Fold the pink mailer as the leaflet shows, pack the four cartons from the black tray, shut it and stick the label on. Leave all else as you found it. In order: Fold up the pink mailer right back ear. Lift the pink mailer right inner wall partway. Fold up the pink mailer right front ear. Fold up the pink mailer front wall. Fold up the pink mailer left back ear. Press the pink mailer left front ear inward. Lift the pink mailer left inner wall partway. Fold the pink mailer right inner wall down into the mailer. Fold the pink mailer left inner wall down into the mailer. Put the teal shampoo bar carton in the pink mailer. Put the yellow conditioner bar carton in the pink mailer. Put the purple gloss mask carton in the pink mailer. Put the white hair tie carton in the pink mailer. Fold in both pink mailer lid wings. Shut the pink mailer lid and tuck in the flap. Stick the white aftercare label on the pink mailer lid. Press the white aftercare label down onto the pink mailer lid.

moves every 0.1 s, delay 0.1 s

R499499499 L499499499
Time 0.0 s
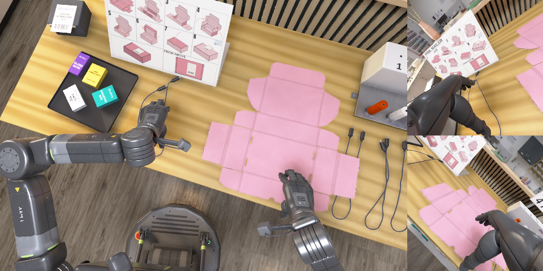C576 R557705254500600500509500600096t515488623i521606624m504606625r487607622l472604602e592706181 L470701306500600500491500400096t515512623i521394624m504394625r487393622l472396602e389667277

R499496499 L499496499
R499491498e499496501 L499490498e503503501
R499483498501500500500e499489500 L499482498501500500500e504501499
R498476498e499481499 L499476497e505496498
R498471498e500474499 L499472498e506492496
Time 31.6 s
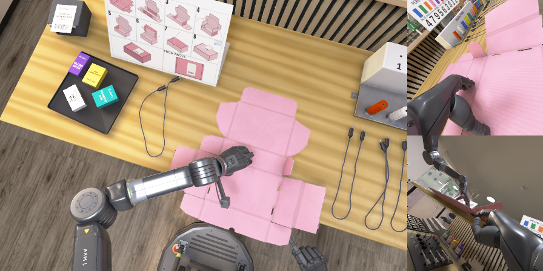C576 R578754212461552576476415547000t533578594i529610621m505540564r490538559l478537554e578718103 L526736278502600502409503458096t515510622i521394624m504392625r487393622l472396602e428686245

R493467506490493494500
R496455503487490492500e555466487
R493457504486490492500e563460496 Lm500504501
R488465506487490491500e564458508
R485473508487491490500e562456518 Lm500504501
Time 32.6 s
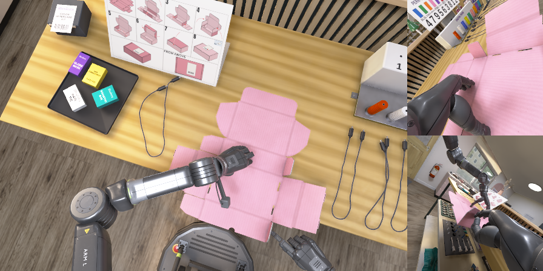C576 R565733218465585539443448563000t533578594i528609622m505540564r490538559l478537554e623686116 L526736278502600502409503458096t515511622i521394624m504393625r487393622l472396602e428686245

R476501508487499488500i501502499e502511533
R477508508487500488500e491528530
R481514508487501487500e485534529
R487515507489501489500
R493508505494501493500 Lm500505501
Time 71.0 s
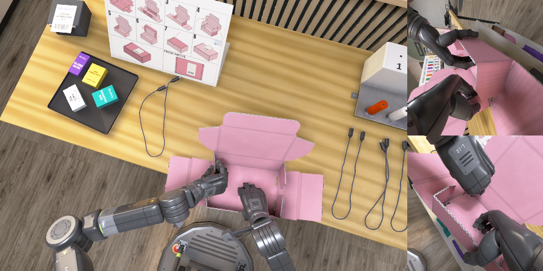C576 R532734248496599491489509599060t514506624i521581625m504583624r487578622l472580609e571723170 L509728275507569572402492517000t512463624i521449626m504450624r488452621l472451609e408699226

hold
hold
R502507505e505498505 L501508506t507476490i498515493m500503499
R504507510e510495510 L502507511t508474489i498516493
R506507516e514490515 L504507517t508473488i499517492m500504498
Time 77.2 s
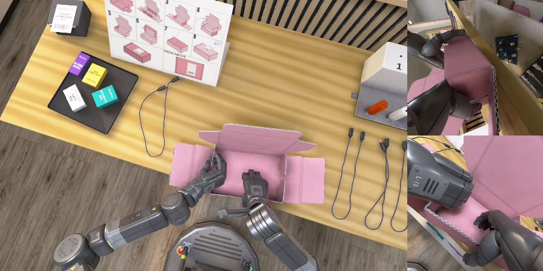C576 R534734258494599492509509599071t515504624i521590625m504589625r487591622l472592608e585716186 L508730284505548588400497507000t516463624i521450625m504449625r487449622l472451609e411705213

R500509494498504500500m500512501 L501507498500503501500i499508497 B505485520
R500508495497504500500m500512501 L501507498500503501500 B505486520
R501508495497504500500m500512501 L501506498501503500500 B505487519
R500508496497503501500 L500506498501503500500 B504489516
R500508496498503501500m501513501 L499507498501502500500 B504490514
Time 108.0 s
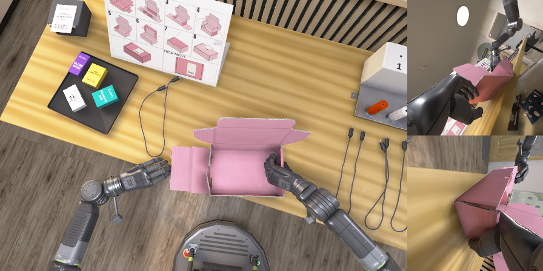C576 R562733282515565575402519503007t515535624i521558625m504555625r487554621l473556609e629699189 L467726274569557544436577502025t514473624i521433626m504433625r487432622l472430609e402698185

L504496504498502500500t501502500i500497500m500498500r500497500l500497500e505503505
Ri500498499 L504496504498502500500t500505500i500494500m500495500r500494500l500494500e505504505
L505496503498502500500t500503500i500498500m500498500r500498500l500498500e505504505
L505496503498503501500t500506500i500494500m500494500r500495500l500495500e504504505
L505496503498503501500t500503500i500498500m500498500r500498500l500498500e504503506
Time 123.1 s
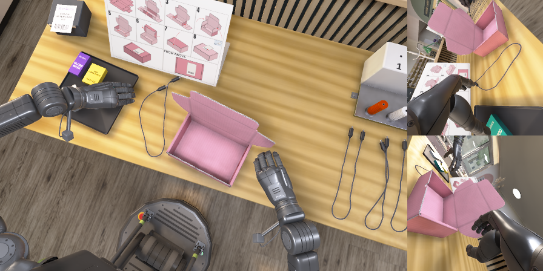C576 R547701274510579560447453571036t515521624i521572626m504572625r488573622l473575609e563692154 L425714332500594535400504491096t515512623i521397625m504393626r488393622l472396602e336659274

R529492479502508518500 L475507520486487498500
R520494486502506512500 L479509518486487498500
L482510516486487498500
L486513513487487498500
R500500500 L489514511488488498500
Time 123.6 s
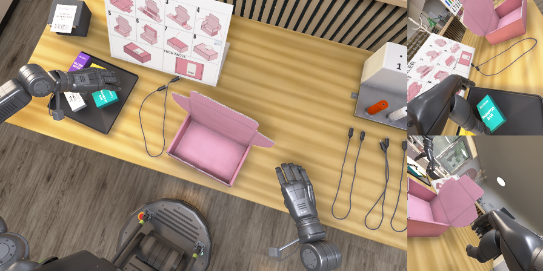C576 R556698267499578562468441574036t515521624i521572626m504572625r488573622l473575609e562689144 L414717341499599514405503470096t515512623i521398625m504393626r488393622l472396602e338661275

L494511506492492499500
hold
hold
hold
hold
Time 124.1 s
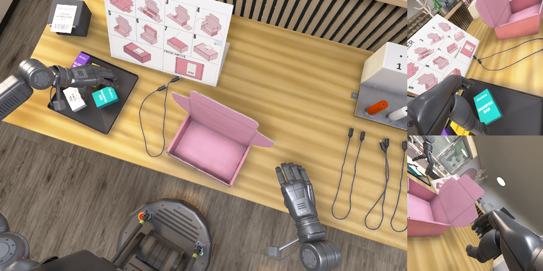C576 R556698267499578562468441574036t515521624i521572626m504572625r488573622l473575609e562689144 L410722344500600500410500457096t515512623i521398625m504393626r488393622l472396602e340663276

hold
L500499500
L499499500
hold
hold
L500499500
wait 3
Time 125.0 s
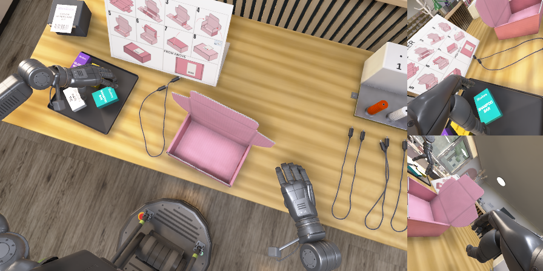C576 R556698267499578562468441574036t515521624i521572626m504572625r488573622l473575609e562689144 L410722344500600500410500457096t515512623i521397625m504394626r488393622l472396602e340663276

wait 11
L502510499e502500502
L503520499501501500500
L502526499
L501523500
L500517500
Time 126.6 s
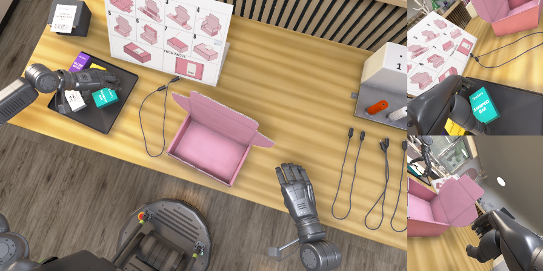C576 R556698267499578562468441574036t515521624i521572626m504572625r488573622l473575609e562689144 L411729344500600501409500458096t515512623i521397625m504394626r488393622l472396602e341664277

L500512500
L500506499
hold
hold
L500499500t500491502i500502501m500503500r500503500l500502501
Lt500489502i500504501m500505500r500505500l500503502
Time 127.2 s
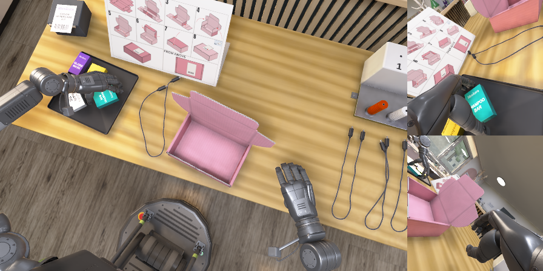C576 R556698267499578562468441574036t515521624i521572626m504572625r488573622l473575609e562689144 L411734344500600501409500458096t515512623i521397625m504394626r488393622l472396602e341666277

Li500504500
Lt500494500i500504500m500504500r500504500
Lt500501500i500503500m500504500r500505500l501503501
Li500504500m500504500l501503502
Li500504500m500505500r500505500l500502501
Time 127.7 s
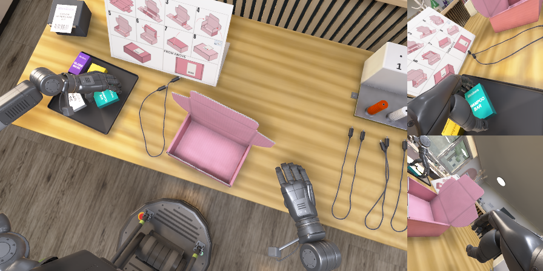C576 R556698267499578562468441574036t515521624i521572626m504572625r488573622l473575609e562689144 L411734344500600501409500458085t515502624i521403626m504401625r488401622l472401605e341666277

Lm500505500r500505500l500499500
Li500503500m500505500r500505500l500501500
Li500503500m500505500r500505500l500502501
Li500503500m500505500r500505500l500505502
Li500498500m500505500r500505500l500505502
Lm500505500r500505500l500505502
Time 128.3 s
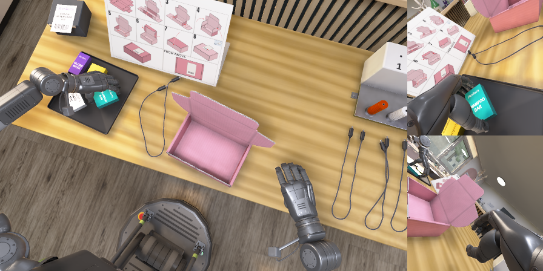C576 R556698267499578562468441574036t515521624i521572626m504572625r488573622l473575609e562689144 L411734344500600501409500458080t515504624i521409626m504409625r488409622l472405607e342666277

Li500499500m500500499l500505501
Lt500494501i500503500r499500500l500502500
Lt500489502i500506500m500501500
L500498499t500487501i500506500m500503500r500501500
L500494500t500489501
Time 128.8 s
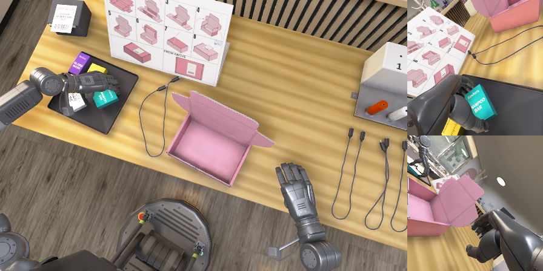C576 R556698267499578562468441574036t515521624i521572626m504572625r488573622l473575609e562689144 L411734344500600501409500458077t516502625i521410626m504410625r487411622l473412609e341666277

L500488500i500505500m500504500
L500475500m500505500l500501500
L500467499t499490501
L500473500
L500487499
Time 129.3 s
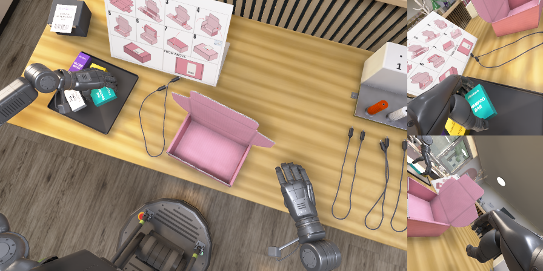C576 R556698267499578562468441574036t515521624i521572626m504572625r488573622l473575609e562689144 L410726344500600501409500458075t516501625i521411625m504411625r487411622l473413609e340663277

L501497499499500500500
hold
hold
L510482492500496500500
L521467484500492500500
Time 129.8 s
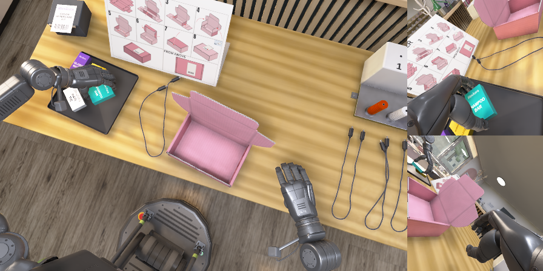C576 R556698267499578562468441574036t515521624i521572626m504572625r488573622l473575609e562689144 L410723344500600500409500458075t516501625i521411625m504411625r487411622l473413609e340663277

L533463475501489500500
L540472471500488500500
L546480468500488500500
L547485469500489500500
L548489469500490499500
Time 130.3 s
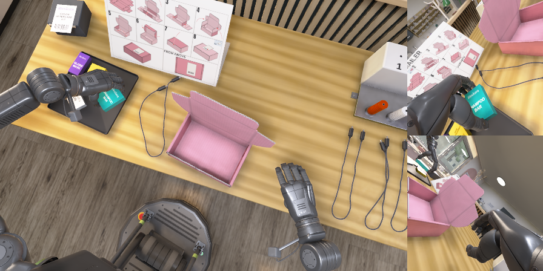C576 R556698267499578562468441574036t515521624i521572626m504572625r488573622l473575609e562689144 L425711333500600500417500444075t516501625i521411625m504411625r487411622l473413609e340660277

L549491470499491499500e526512520
L549492470499491500500
L549492471500492500500
L550494471500492500500
L550495472500492500500
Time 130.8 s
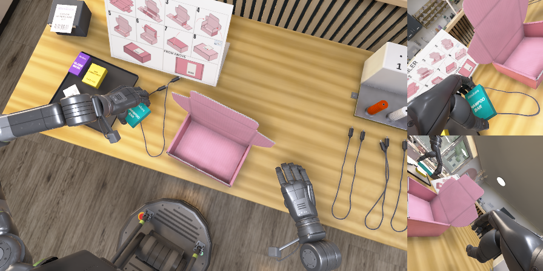C576 R556698267499578562468441574036t515521624i521572626m504572625r488573622l473575609e562689144 L446707319500600500426500433075t516501625i521411625m504411625r487411622l473413609e353667286

L549497472500492500500
L549497472500492500500e557513518
L549498473500492500500e560511515
L548498474500492500500e561509511
L548500475500492500500e562509506
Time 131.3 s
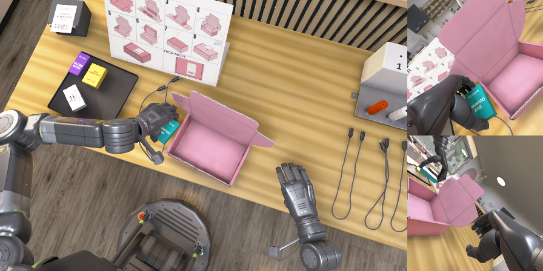C576 R557698267499578562468441574036t515521624i521572626m504572625r488573622l473575609e562689144 L472705304500600500437500423075t516501625i521411625m504411625r487411622l473413609e380674295

L547501476500491500500e562508501
L546504477500491500500e561507496
L545505478500491499500e558506492
L544509479500493499500e554506489
L542513481500495499500e548506487
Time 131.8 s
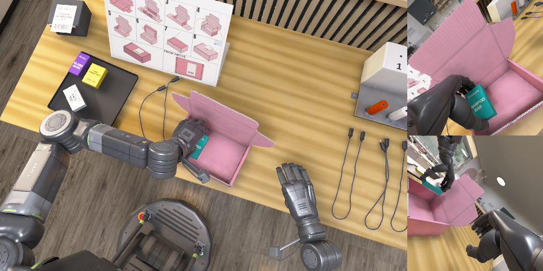C576 R557698267499578562468441574036t515521624i521572626m504572625r488573622l473575609e562689144 L493707294499600500447500415075t516501625i521411625m504411625r487411622l473413609e409678295

L537520485500497500500
R498498500 L531526488t498490501r501503500
L521532492
L512535496
L505536499
